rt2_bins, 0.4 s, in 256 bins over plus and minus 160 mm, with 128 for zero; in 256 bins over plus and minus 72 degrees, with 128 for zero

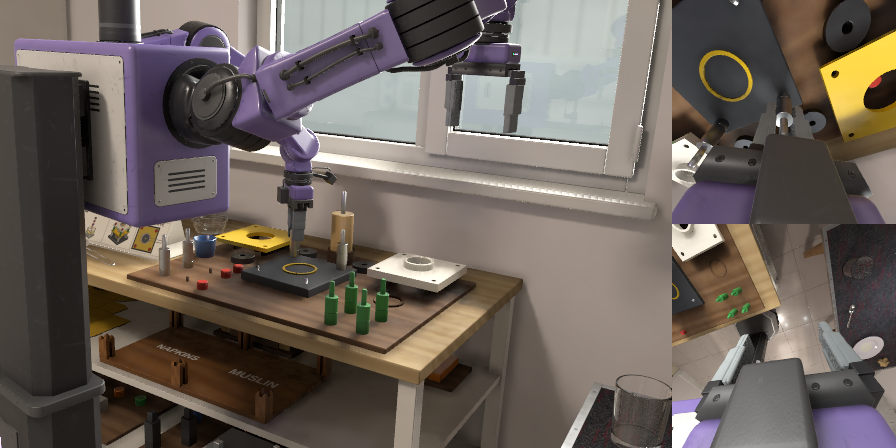R 450 -400 419, 0 0 -100, 0 -100 0, 94. L 596 146 93, 0 1 -100, 48 88 1, 24. Base. Camera -537 -947 515, 74 63 -24, 66 -75 4

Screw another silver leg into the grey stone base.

0 128 128 128 128 128 128 0 127 128 127 128 128 44 253 128 128 128
